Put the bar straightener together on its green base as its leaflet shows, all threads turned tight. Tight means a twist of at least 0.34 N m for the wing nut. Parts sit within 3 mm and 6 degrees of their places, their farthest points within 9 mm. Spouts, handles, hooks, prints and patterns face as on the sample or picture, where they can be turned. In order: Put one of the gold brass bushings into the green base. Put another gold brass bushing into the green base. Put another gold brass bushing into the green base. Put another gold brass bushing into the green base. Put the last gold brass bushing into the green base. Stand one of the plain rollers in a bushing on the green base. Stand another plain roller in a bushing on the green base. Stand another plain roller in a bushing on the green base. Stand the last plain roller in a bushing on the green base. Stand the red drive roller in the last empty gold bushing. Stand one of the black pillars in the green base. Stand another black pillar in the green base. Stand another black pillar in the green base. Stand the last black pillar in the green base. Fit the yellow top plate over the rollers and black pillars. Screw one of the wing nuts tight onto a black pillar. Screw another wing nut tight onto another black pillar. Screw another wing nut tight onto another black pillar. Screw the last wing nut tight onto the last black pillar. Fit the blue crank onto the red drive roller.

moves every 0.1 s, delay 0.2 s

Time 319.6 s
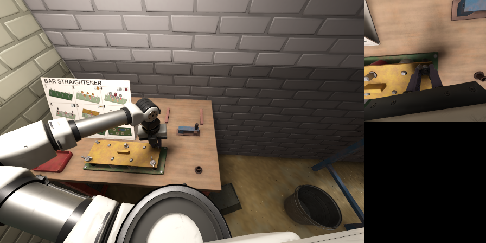C549 R470640333500600500600500499022e412556268

R499500499500558500500
R499500499500558500500
R498500499500557500500e499507499
R498500499500557500500
R498500500500557500500
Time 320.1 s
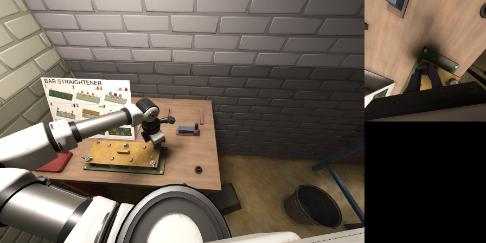C549 R470640333500600500552500415022e411558268

R498500500500557500500
R498500500500557500500
R498500500500557500500
R498500500500557500500
R498500501500557500500
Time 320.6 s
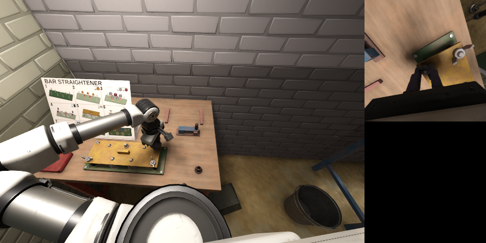C549 R470640333500600500447500415022e411561268

R498500501500557500500
R498500501500556500500e499506499
R498500501500557500500
R499500501500557500500
R499500501500557500500
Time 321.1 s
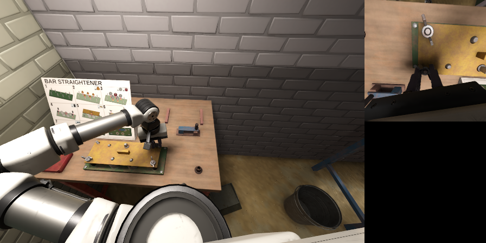C549 R470640333500600500401500489022e411562268

R499500501500553500539
R499500501500535500500
hold
hold
R500500501500500500500
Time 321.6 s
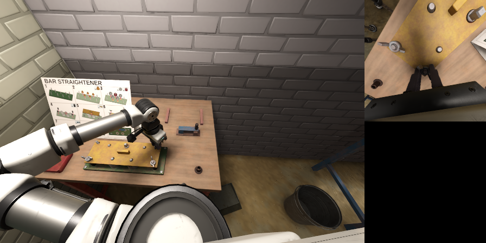C549 R470640333500600500423500564022e410563267

hold
hold
hold
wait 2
R500500500500478500500
R500500500500455500500
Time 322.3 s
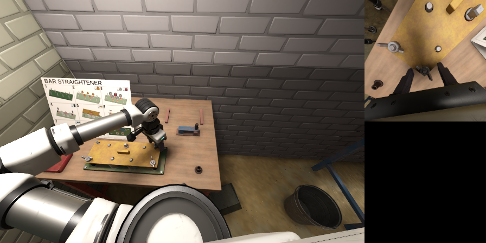C549 R470640333500600500424500565061e410563268

R500500500500443500500
R500500500500443500500
R500500500500443500500e500499500
R500500499500443500500
R500500499500443500500
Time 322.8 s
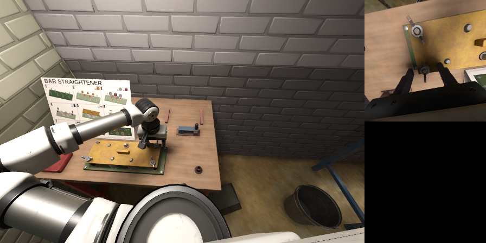C549 R470640333500600500400500491061e411562268

R500500500500443500500
R500500501500443500500
R500500500500443500500
R500500500500443500500e500500500
R500499500500443500500
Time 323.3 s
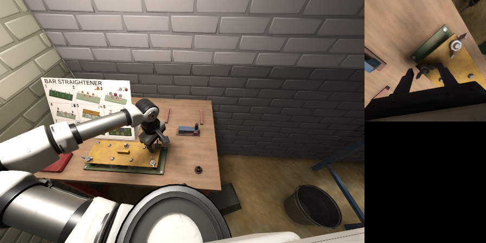C549 R470640333500600500455500411061e411560268

R500500500500443500500
R500500500500443500500
R500500500500443500500
R500500500500443500500
R500500500500443500500
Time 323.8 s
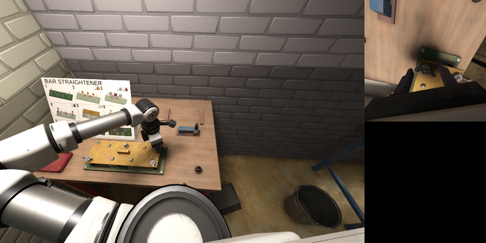C549 R470640333500600500551500414061e411559268

R500500500500443500500
R500500500500443500500e500497499
R500500500500443500500
R500500500500443500500
R500500500500443501500
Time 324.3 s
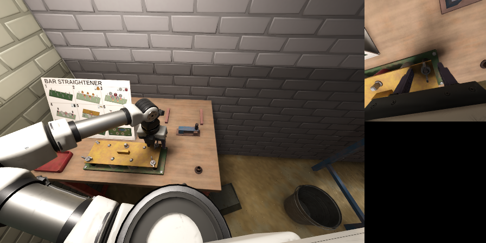C549 R470640333500600500600500497061e412557268

R500500500500443501500e501498502
R500500500500443500500
R500500500500443500500
R500500500500443500500
R501500500500443500500
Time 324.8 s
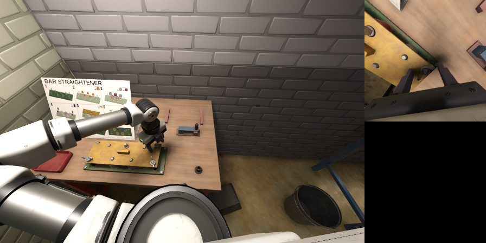C549 R470640333500600500548500588061e412555269

R500500500500443500500
R500500500500443500500
R500500500500446500500
R500500500500465500500
R500500500500486500500
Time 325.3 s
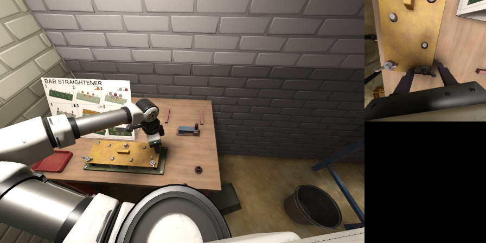C549 R470640333500600500461500592061e413552269

R500500500
R500500500500500500460
R500500500500500500460
R500500500500500500460
R500500500500500500460
R500500500500500500460
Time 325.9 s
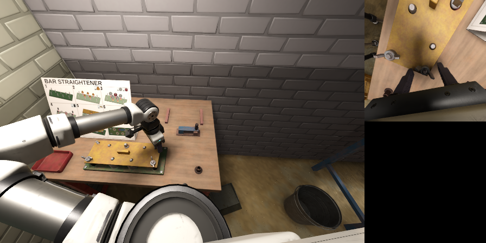C549 R470640333500600500442500581057e414551269

R500500500500500500472
hold
hold
hold
hold
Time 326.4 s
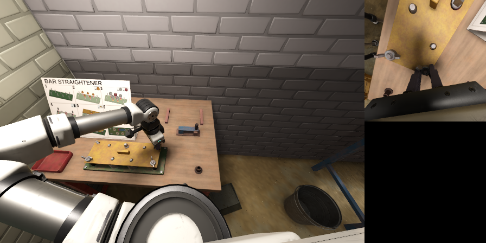C549 R470640333500600500442500581022e414551269

R499500500500522500500
R499500500500544500500
R500500500500555500500
R500500500500556500500
R500500500500556500500
R500500500500556500500
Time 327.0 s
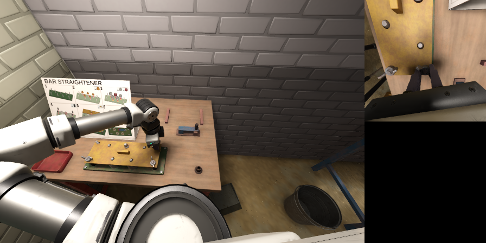C549 R470640333500600500506500600022e413553269

R500500500500556500500
R500500500500556500500
R499500500500556500500
R499500500500556500500
R499500499500556500500
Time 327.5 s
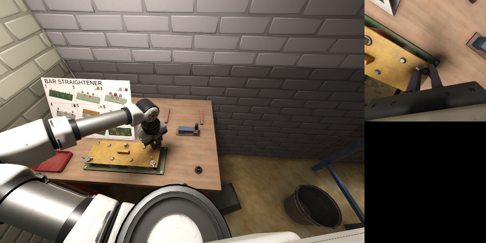C549 R470640333500600500581500558022e412554269

R499500499500556500500
R499500499500556500500
R499500499500556500500
R499500499500556500500e498507498
R499500499500556500500
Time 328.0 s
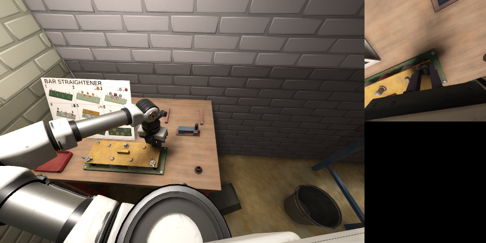C549 R470640333500600500590500455022e412557268

R499500500500556500500
R498500500500555500500
R498500500500555500500
R498500500500556500500
R498500500500556500500
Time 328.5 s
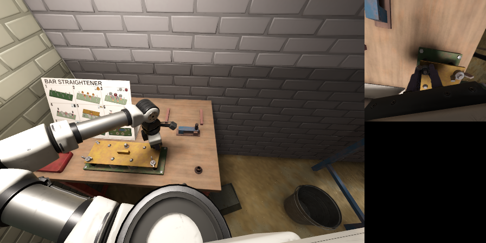C549 R470640333500600500523500403022e411559268

R498500500500556500500e499505498
R498500500500556500500
R498500500500556500500
R498500501500555500500
R498500501500552500500
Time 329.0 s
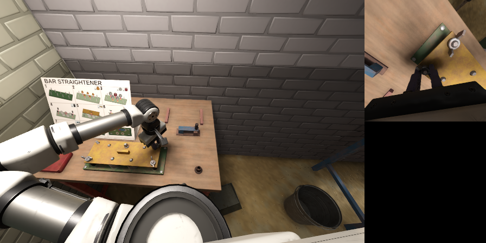C549 R470640333500600500431500428022e411560268

R499500501500534500500
hold
hold
R499500501500503500500
hold
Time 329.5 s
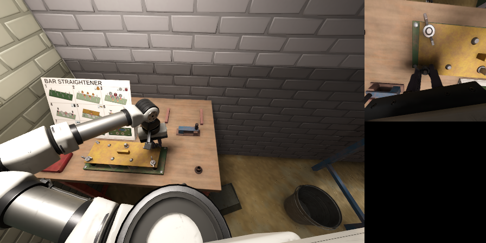C549 R470640333500600500403500476022e411561268

hold
R499500501501502500518
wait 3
R499500500500502500500
hold
R500499500
R500493500
